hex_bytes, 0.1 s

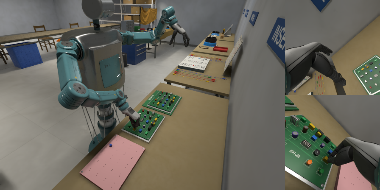R -41 641 658, 3 100 -2, 87 -3 -49, 0, tips 14 40 125, 17 51 125, 6 44 71. L 262 234 1069, 0 100 0, -88 0 48, 96, tips 15 12 123, 21 -106 124, 4 -106 125. Base. Camera 682, 1 53 85, 100 -1 0

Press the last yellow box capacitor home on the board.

7FF7FE7F0800800800FFF8008008007FB811804800800800800800800800800800000800800800800800800800800800800800800
